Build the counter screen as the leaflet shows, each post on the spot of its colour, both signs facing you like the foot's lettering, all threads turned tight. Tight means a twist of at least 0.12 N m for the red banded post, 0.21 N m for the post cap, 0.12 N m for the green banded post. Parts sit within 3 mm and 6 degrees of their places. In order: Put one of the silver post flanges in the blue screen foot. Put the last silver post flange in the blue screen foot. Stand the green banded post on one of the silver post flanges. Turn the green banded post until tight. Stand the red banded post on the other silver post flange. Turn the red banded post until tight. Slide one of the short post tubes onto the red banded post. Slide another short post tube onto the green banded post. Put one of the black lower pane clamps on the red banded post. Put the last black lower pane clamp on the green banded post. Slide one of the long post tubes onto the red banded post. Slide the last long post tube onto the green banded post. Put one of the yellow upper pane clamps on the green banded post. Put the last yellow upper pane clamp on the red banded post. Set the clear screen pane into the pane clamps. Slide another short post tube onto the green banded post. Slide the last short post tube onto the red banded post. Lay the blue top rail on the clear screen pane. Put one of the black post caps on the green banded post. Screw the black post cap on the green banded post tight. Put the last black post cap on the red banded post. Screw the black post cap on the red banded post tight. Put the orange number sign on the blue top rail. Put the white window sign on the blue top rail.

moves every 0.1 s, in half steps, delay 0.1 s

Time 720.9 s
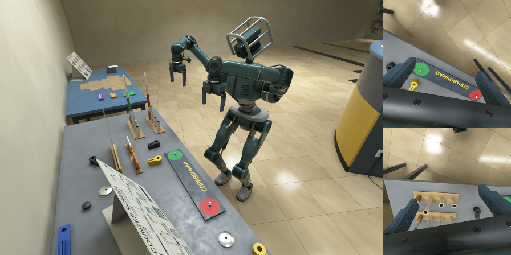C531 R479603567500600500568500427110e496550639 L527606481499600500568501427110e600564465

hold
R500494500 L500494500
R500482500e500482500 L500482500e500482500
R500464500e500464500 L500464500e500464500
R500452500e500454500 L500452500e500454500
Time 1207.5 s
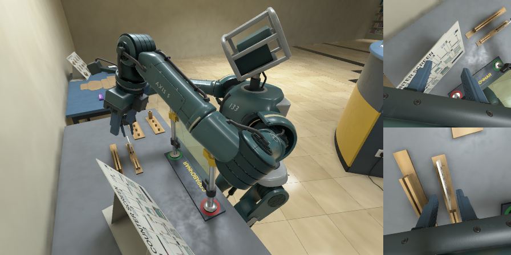C531 R409650482500600500589500545034e477585513 L452566366464592515537499593054e523556320

R497530493500500500500
R492560488
R494574492e492538473
R497566497e495532478
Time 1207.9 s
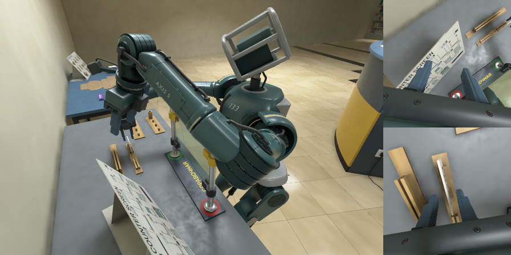C531 R408658480500600500589500545034e476589510 L452566366464592515537499593054e523556320

R500552500e499526487
R500538500
R498520501
R500506500
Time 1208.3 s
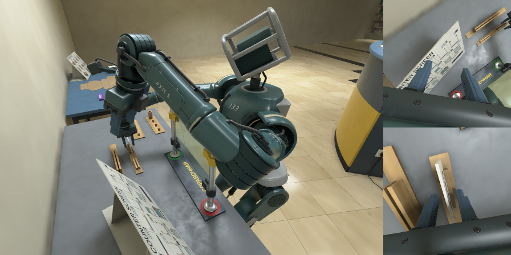C531 R408669480500600500589500545034e476595507 L452566366464592515537499593054e523556320

hold
hold
hold
R500500500500498500466
hold
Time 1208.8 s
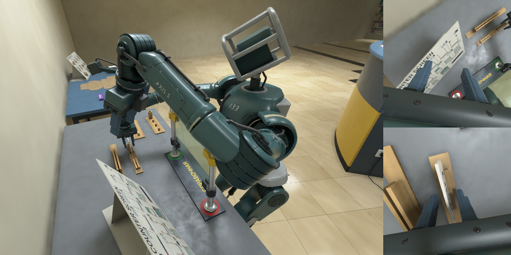C531 R408669480500600500589500545034e476596507 L452566366464592515537499593054e523556320

R500500500500500500500
hold
hold
hold
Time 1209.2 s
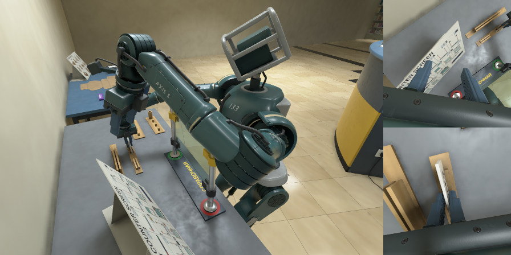C531 R408669480500600500589500546006e476596507 L452566366464592515537499593054e523556320

hold
hold
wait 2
R498478501
R497456499
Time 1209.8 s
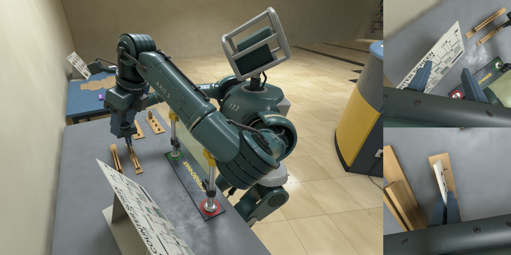C531 R408669480500600500589500546003e476596507 L452566366464592515537499593054e523556320

R497446499
R500444496
R504428474
R504412452e498450481
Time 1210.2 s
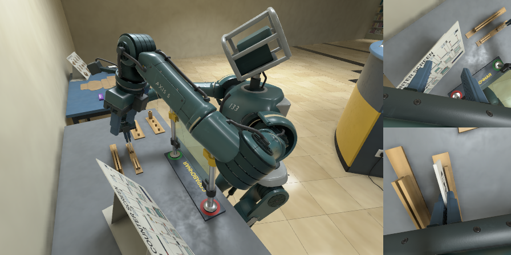C531 R408659480500600500589500546003e476590509 L452566366464592515537499593054e523556320

R509406439e499446474
R516406438e499448474
R520408438
R527410437
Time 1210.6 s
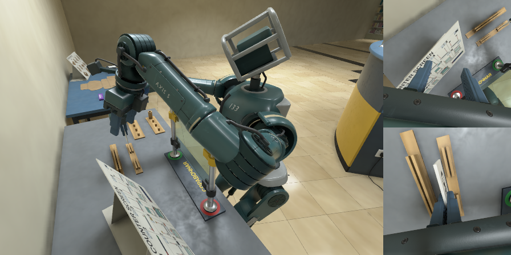C531 R410639468500600500589500546003e476579505 L452566366464592515537499593054e523556320

R533412437
R538414439
R544416438e511452480
R552420439e513450481
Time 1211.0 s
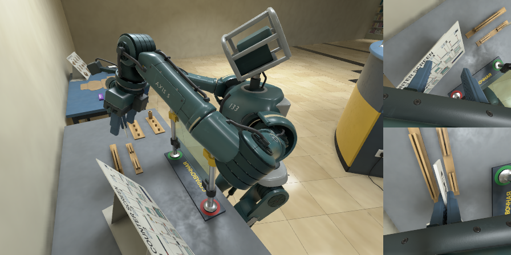C531 R417620455500600500589500546003e477570501 L452566366464592515537499593054e523556320

R559424440499500498500e515452484
R561428441e515456484
R566430442e517458484
R571434444e519460483
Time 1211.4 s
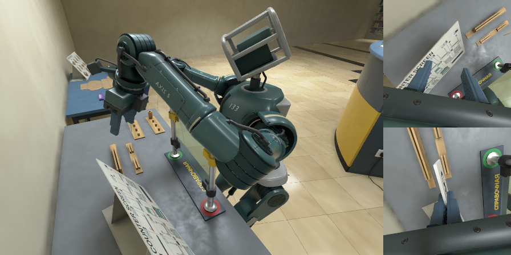C531 R429604442500600500589500546003e480559497 L452566366464592515537499593054e523556320

R576438444e519460485
R579440447e519462485
R583444447e521462484
R586450448e522466481
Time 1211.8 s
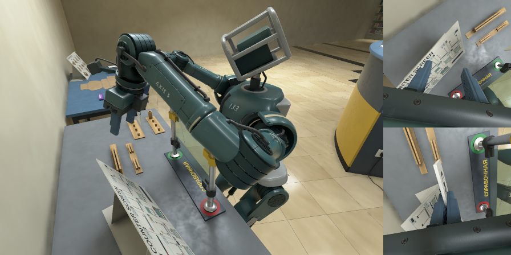C531 R446591431500600500589500545003e484551494 L452566366464592515537499593054e523556320

R590452451e524466480
R592456452e526466479
R593458453e527466477
R596460454e528468474
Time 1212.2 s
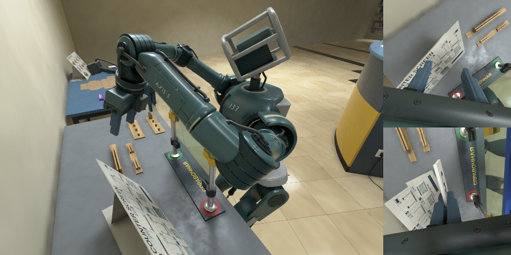C531 R465581420500600500589500545003e490543490 L452566366464592515537499593054e523556320

R597464456500500500500e530468473
R597466458e531470473
R600468459e532470470
R595472461e532474470
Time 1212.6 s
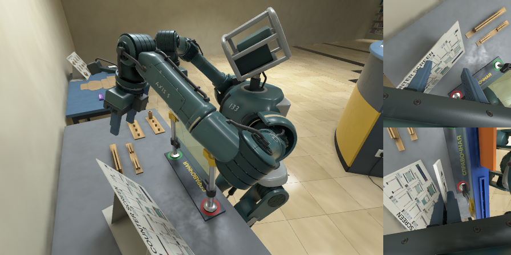C531 R486573411500600500589500545003e496536484 L452566366464592515537499593054e523556320

R560484477e522484481
R521496493
hold
hold
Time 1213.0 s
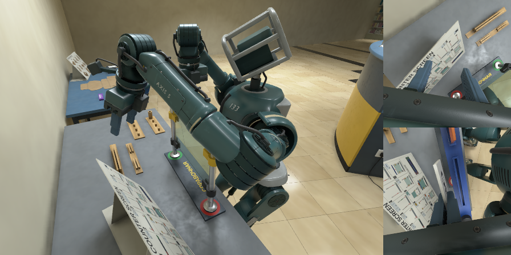C531 R499570406500600501589500545003e501532480 L452566365464592515537499593054e523556320

hold
hold
R514508502495500498500
R530518504489500494500
